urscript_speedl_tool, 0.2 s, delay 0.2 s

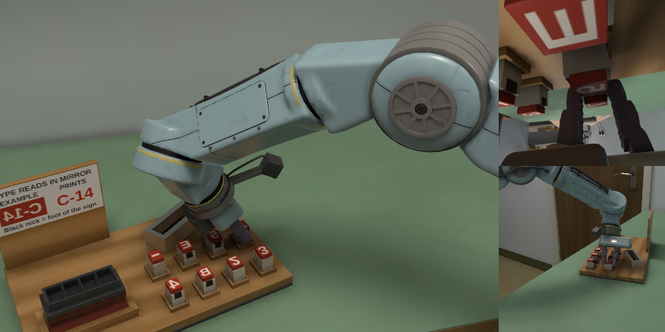R -9 550 664, 44 87 24, -49 0 87, 24. Base. Camera 1397, 0 55 84, 100 0 0

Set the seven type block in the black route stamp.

speedl(in_tool([-0.026, -0.002, -0.061, -0.03, 0.02, 0.07]), a=5)
rq_move(190)
set_base([0.000, 0.000, 0.00])
